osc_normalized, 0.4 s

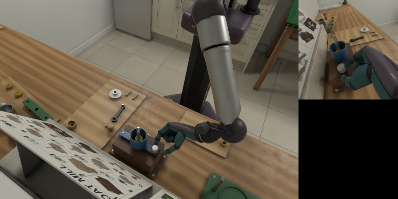R 677 108 107, 62 -33 -71, -46 -89 0, 15, tips 15 26 124, 15 68 126, 7 45 70, -10 40 63, -21 39 57. Base. Camera 1005 242 730, -58 -33 -74, -52 85 3

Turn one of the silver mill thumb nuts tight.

[-0.024, -0.104, 0.000, 0.000, 0.000, 0.000, 0.84, -0.002, 0.021, 0.006, 0.000, -0.033, 0.000, 0.000, -0.008, 0.026, 0.000, 0.000, 0.006, -0.003, -0.003, 0.019, 0.000, 0.000, 0.000]
